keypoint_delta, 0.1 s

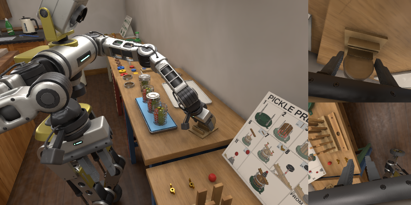R -125 352 303, 29 96 -4, -94 28 -20, 28. L 198 517 698, 42 84 35, -63 0 78, 73. Base. Camera 1413, -2 50 87, 100 3 0

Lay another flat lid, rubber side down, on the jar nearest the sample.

R500500500 L500500500502501497496501504 B500500500
